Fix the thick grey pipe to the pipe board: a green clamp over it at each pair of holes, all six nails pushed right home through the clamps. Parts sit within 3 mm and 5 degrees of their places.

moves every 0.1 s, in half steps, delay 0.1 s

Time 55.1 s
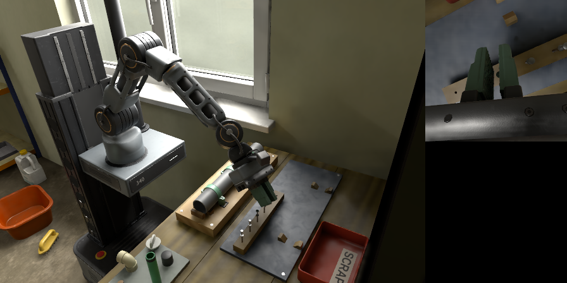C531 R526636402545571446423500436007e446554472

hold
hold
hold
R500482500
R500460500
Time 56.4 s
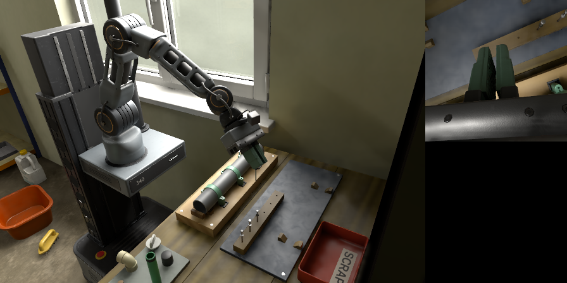C531 R522618424548570447426500433006e432543487

R485502574
R490502550
R494502526502498500500
R498502509
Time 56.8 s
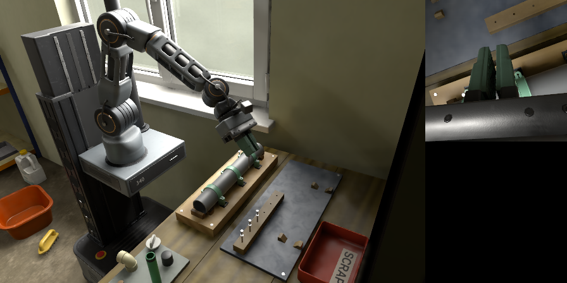C531 R519619436548571448427500432006e428540492

hold
hold
R485504489
R470508479
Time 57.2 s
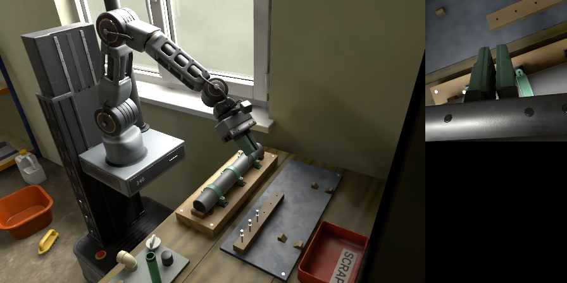C531 R518619435548571449427500431006e427540492

R470518479
R480526486
R492526494
R496520499
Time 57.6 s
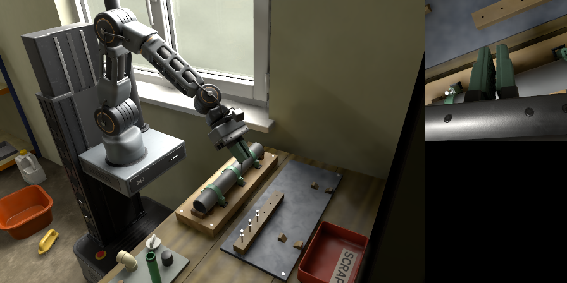C531 R514623432549571449427500431006e427540491

R500518500
R500518500
R500512500
hold
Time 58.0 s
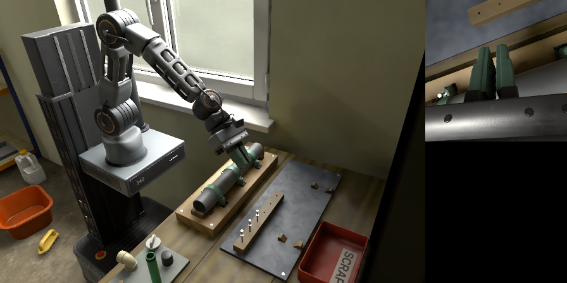C531 R514627432548571449427500431006e429541490

hold
R500510500
R500522500
R500532500
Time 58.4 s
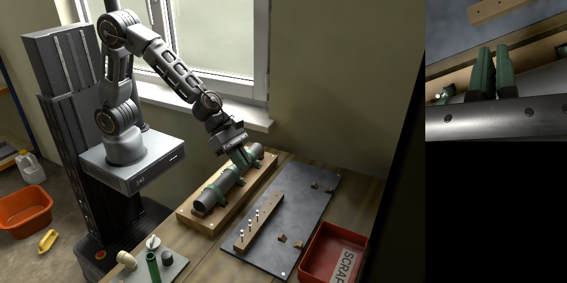C531 R514629432549571449427500431006e430541489

R500534500
R500530500
R500522500
R500516500
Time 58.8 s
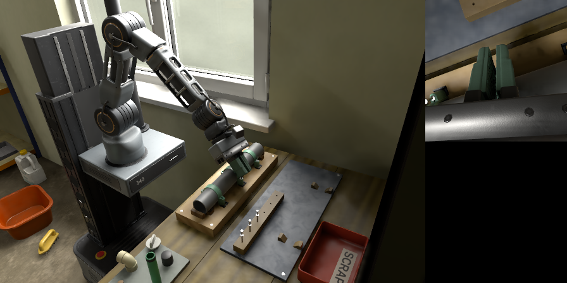C531 R514635432549571449427500431006e433543487

R500512498
hold
R501512498
hold
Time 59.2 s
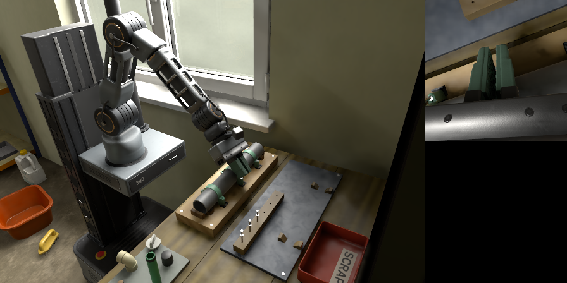C531 R514635432549570448427500431006e433543487

hold
R501508498500500502510
R501506498500500502511
hold
hold
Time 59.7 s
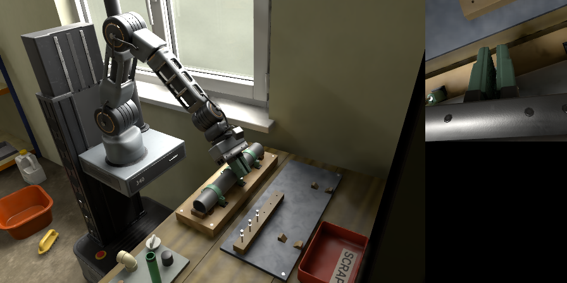C531 R514636432549571449427500431016e434543487

R500500498
R500494500
R500486500
R500476500500500500505
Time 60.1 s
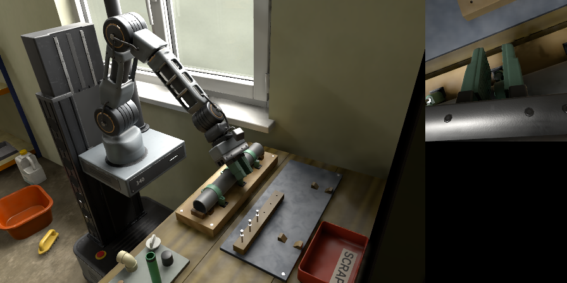C531 R514635432549571449427500431017e433543487

R501462496
R501454489498502499506
R503458470495508497500
R503472448493514496500
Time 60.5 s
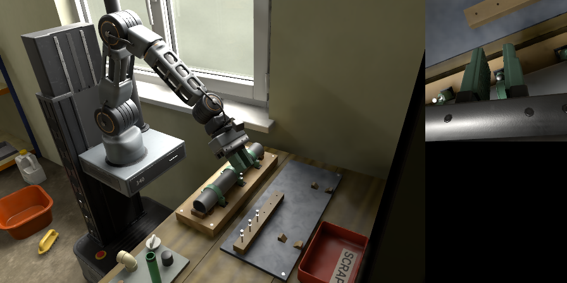C531 R514627429548569446426499433023e430541489

R505488422490520494500
R506498406489524490500
R507502403487524491500
R506502410487524491500
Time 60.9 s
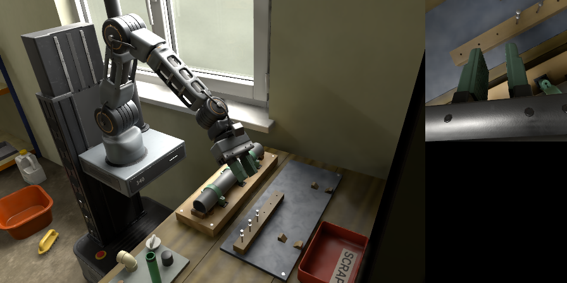C531 R515625411542563434416499445023e436545482

R505502431490518494500
R503500454493512496500
R501500477
R500500492
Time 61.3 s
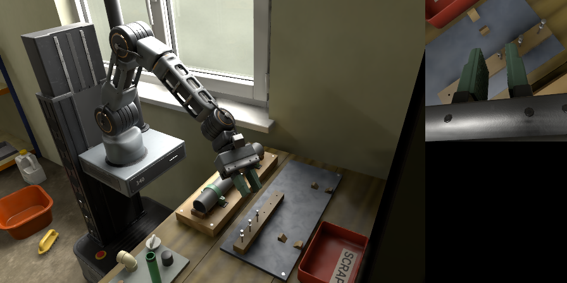C531 R516626400538558427411500454023e440548478

hold
hold
R506510492500502500500
R511520485
R515532478
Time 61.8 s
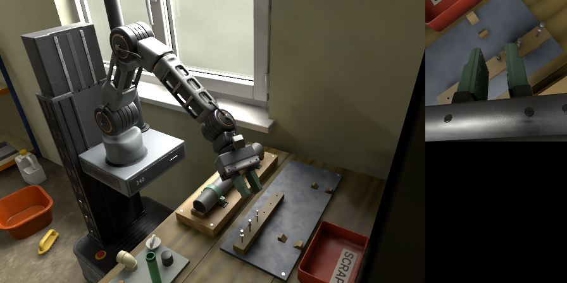C531 R516627399537557427411500454023e442550476

R515536478500500500477
R514532480
R507524488
R502512493
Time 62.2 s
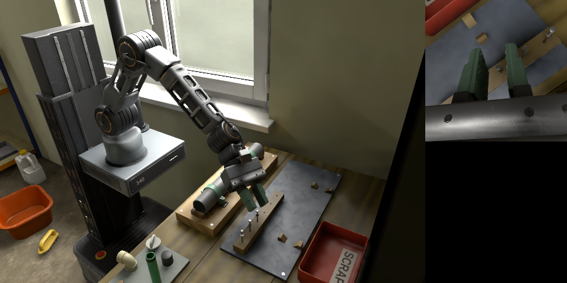C531 R519634395537557427411500454019e446554472

hold
R500500500
hold
hold
hold
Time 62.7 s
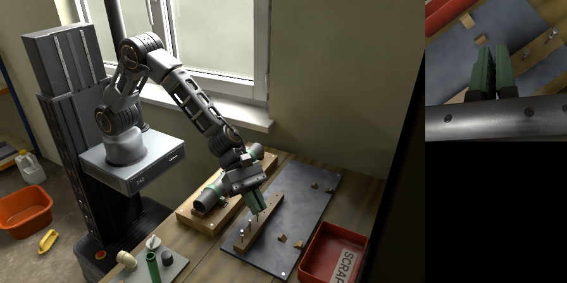C531 R519635394537557427411500454006e446554471

R500478500
R500454502
R500428506500498498500
R496418517500496498500
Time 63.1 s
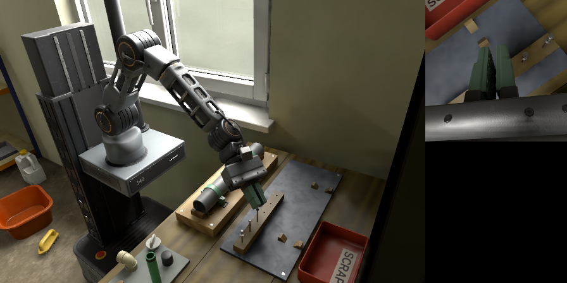C531 R519626395538557427411500454006e443551474

R490428542500492500500
R482450570500488500500
R478474592500486500500
R475492605500484500500
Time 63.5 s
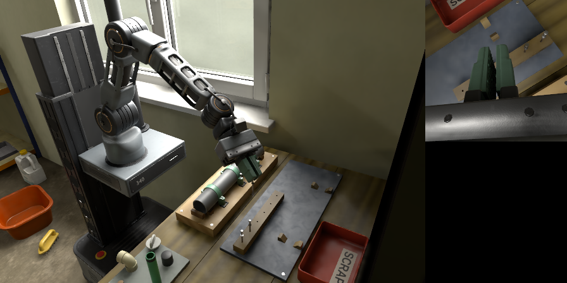C531 R516615408543557430415500447006e433543484

R474502610500482502500
R472504610502482501500
R473502608502482500500
R476504601500484500500
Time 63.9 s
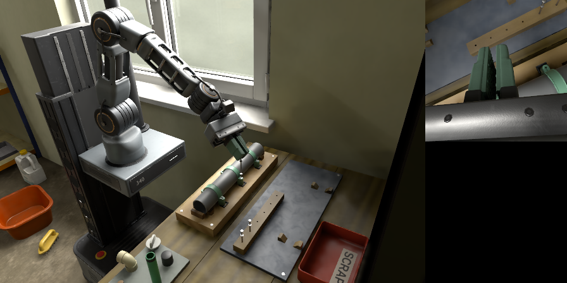C531 R511614431552557436422500437006e421539494

R481504581500486502500
R485502555500490502500
R493502529
hold
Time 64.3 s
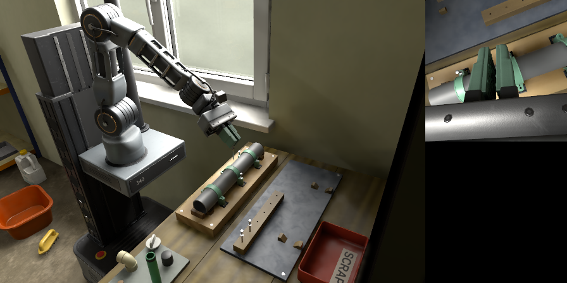C531 R508615444556557440427499432006e414537499

hold
hold
R487506497
R474512494
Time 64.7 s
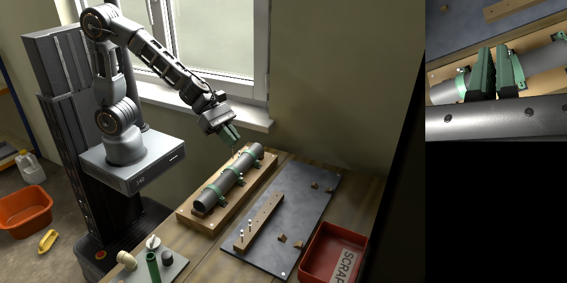C531 R507615444556557440427499432006e414537499

R463520493
R463528493502500500500
R473530492
R486526495500500500500
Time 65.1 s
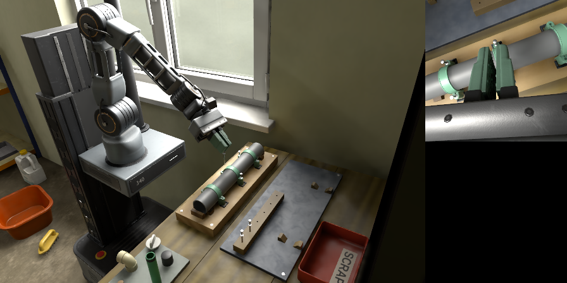C531 R500620442556558441427500431006e412537499

R496522499
R498520500
R500520500
R500518500
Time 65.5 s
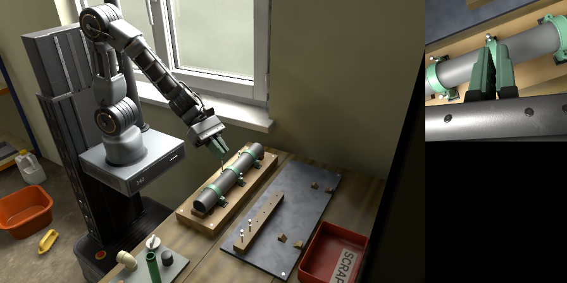C531 R500625442556557441427500431006e415537498

R500510500
hold
hold
hold
R500510500
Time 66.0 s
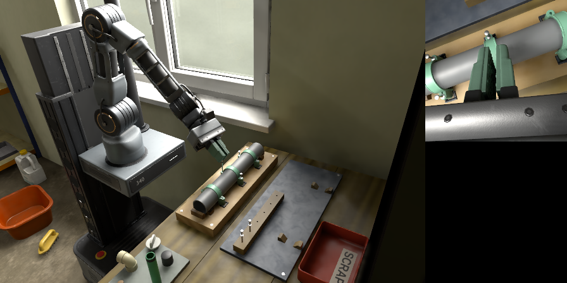C531 R500626442556557440427500431006e416538497

R500520500
R500532500
R500534500
R500530500
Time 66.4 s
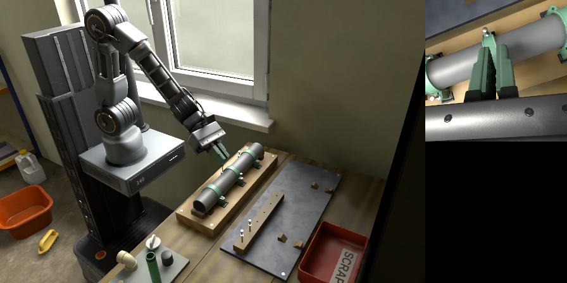C531 R500631442556557441427500431006e421538495

R500522500
R500516498
R501512498
hold
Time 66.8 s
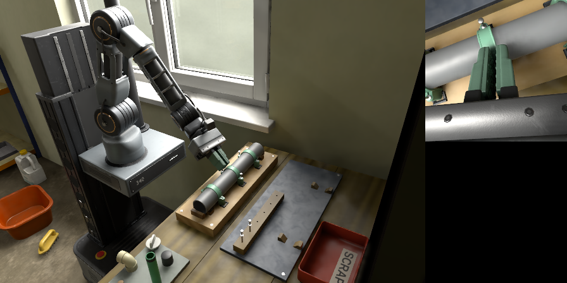C531 R500634442557557441428500431006e423539494

hold
R503508495500502502510
R503506495500502502511
hold
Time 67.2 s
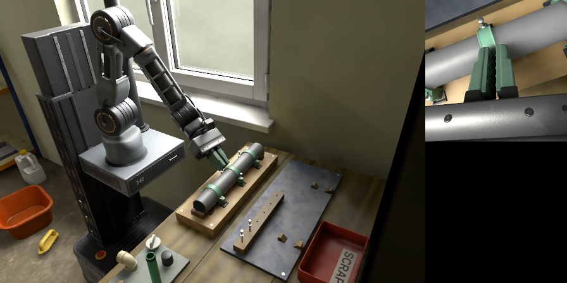C531 R500634442556557440427500432006e423539494

hold
hold
R504498499500500500504
R504480499
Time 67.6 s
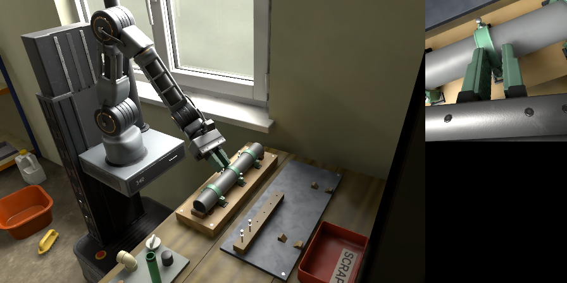C531 R499635442556557440427500432021e424539494

R505460497500498500500
R502448483500498502500
R504452466503496503500
R509470438506494507500
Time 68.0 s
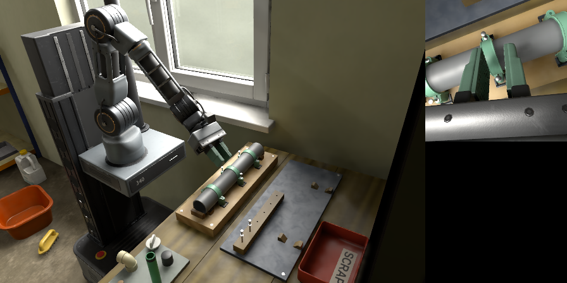C531 R500626438556559441428500431021e417538496

R514490414509490512503
R517502401510488514500
R516504399509486512500
R514504408508484508500
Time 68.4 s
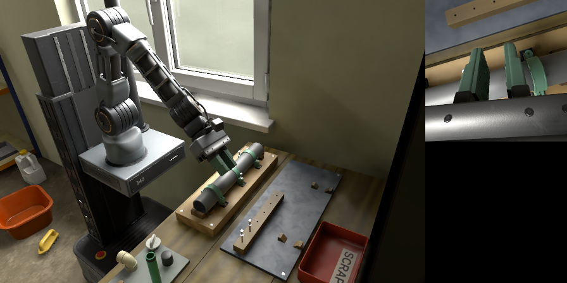C531 R503625419555567450434498425021e423540487

R514502416507482504500
R515500420505480503500
R516500416502476501500
R514500416502476500500
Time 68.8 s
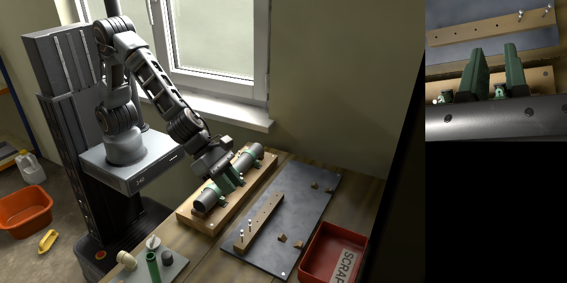C531 R506626401559571462446500416024e429545475

R512500433500480498500
R508498457500488498500
R503498481
hold
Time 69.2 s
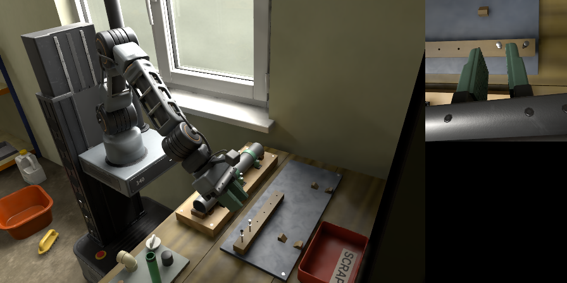C531 R507626391563571469455501411024e432549467

R500500500498500500500
hold
hold
R514510497
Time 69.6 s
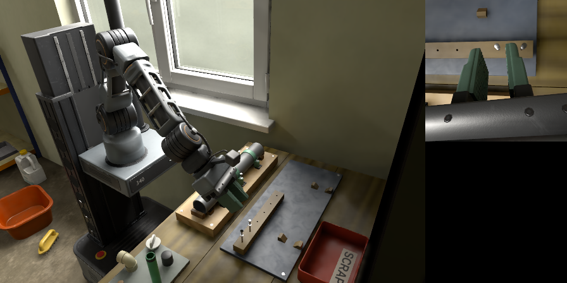C531 R507626391563571468455500411024e432549467

R526522489
R535532485
R537536485500500500477
R530534486
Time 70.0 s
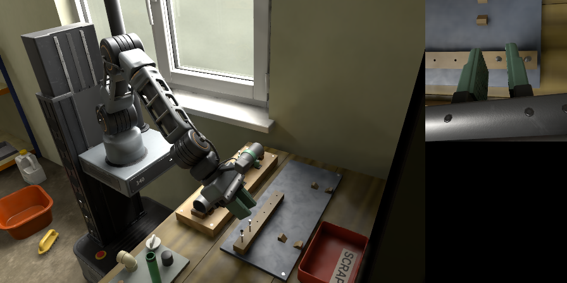C531 R514632388563571468455500411024e437554463

R518528491
R507514496
R504506499
hold
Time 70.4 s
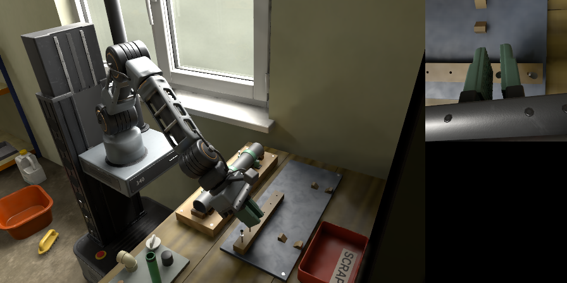C531 R516636387563571468455500411007e439557460

hold
hold
hold
R498482500
R498462500
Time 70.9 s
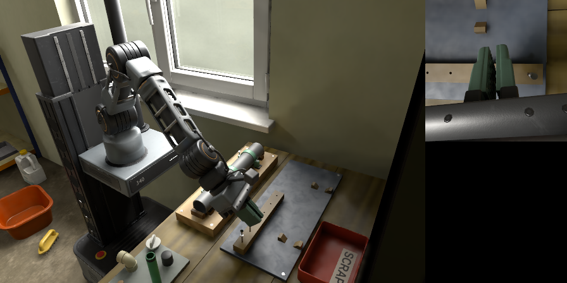C531 R516635387563571468455500411006e439556461

R499438504
R497430511
R489438532
R482456552
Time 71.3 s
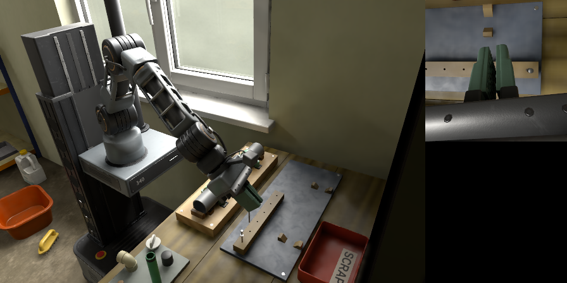C531 R515622390563571468455500411006e435551466

R475478574502498500500
R470492588
R471500592
R474502585500498500500
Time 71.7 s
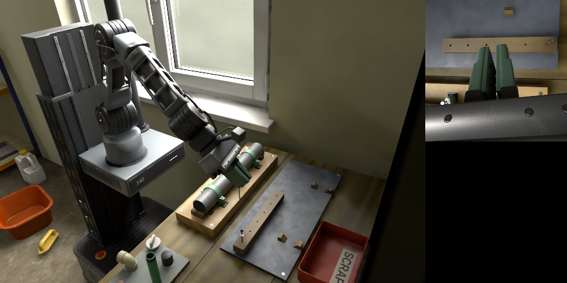C531 R510618407564570469456500410006e427543478

R478502567
R484502545
R493502522
hold
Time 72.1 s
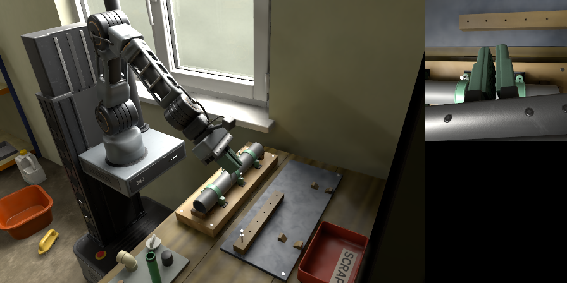C531 R507619417564570469456500410006e423540485

hold
hold
R484502485
R471506474
R469514473
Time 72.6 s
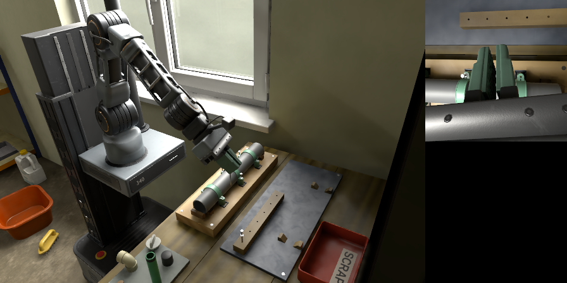C531 R505619416564571469456500410006e422540484

R479524481
R489526490
R495522497
R500518500
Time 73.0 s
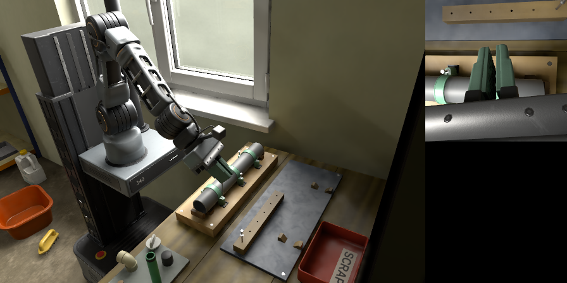C531 R501624412564571469456500410006e423541482

R500516500
R500512500
hold
hold
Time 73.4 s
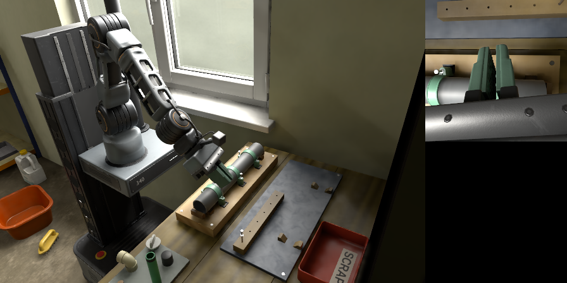C531 R500626412564571469456500410006e424542481

hold
R500508500
R500520500
R502530500
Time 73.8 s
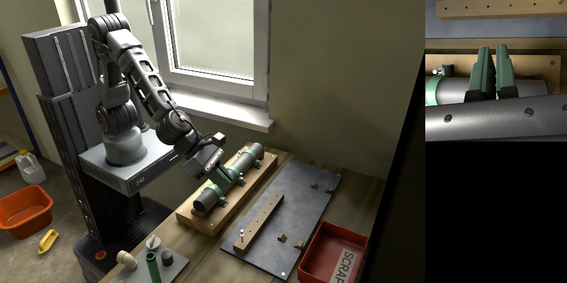C531 R500628412564571469456500410006e425542480

R502534500
R500530500
R500522500
R500514500
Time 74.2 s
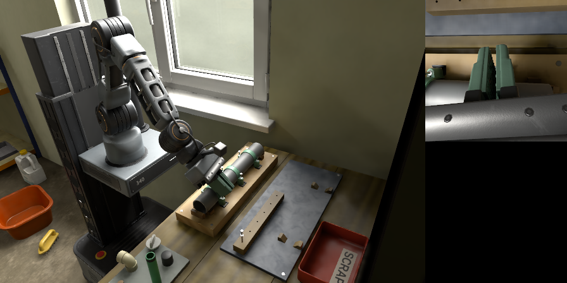C531 R501634412564571469456500410006e427543477

R502510500
R502506500
hold
hold
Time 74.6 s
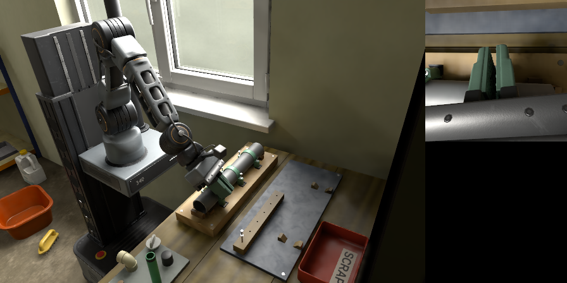C531 R500636412564571469456500410006e427544477

R500500500
hold
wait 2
R502500500500500500511
hold
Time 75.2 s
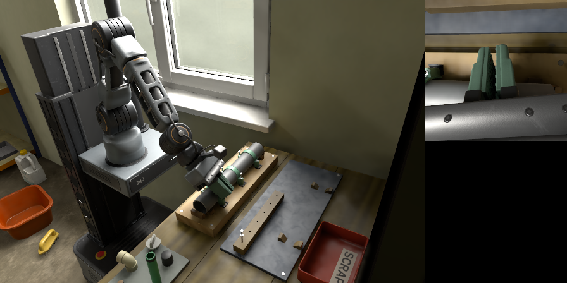C531 R500636412564571469457500410006e427544477

hold
hold
R500498500500500500503
R500488500
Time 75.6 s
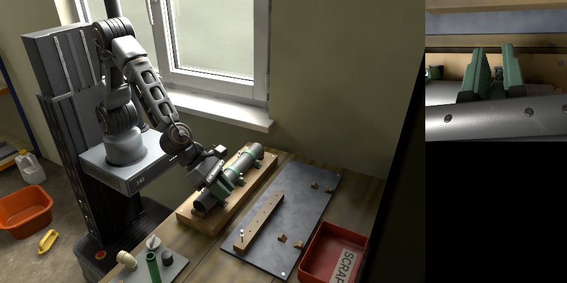C531 R501636412564571469457500410020e427544477

R500472500500500500504
R501456489500500498500
R502450475497502497500
R503462446496504493500
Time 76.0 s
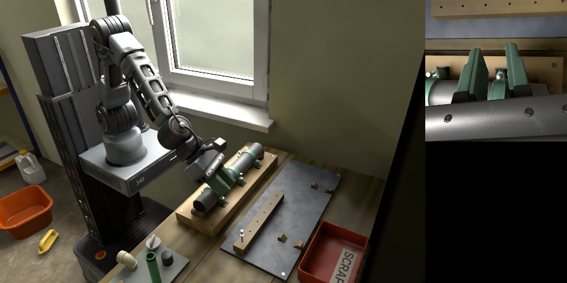C531 R501628410564570469456500410024e425542479

R505482419493508487500
R507498402492508485500
R506500400492508483500
R504498417492508485500
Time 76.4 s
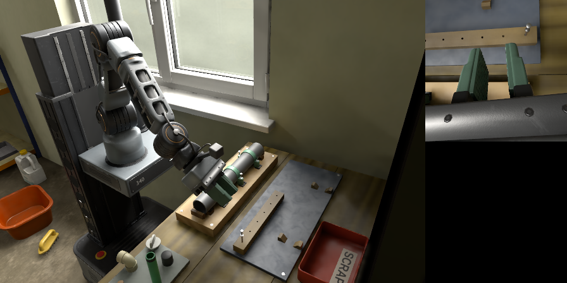C531 R502625392569562462452500412024e428547469

R504500439493506489500
R502500468497504495500
R501500487
hold
